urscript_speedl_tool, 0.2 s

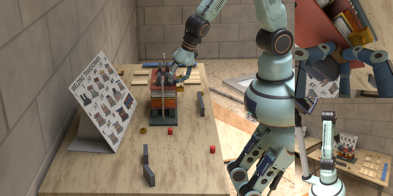R 88 638 1505, -38 93 1, 35 15 -92, 20, tips 0 -24 147, 5 3 140, -20 14 147. Base. Camera 802, -2 43 90, 100 4 0

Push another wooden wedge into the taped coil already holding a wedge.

speedl(in_tool([0.000, 0.002, -0.006, 0.00, 0.00, 0.00]), a=5)
rq_move(205)
set_thumb([0.000, -0.025, 0.003])
set_index([0.020, 0.010, 0.005])
set_middle([-0.023, 0.014, 0.003])
set_base([0.000, 0.000, 0.00])
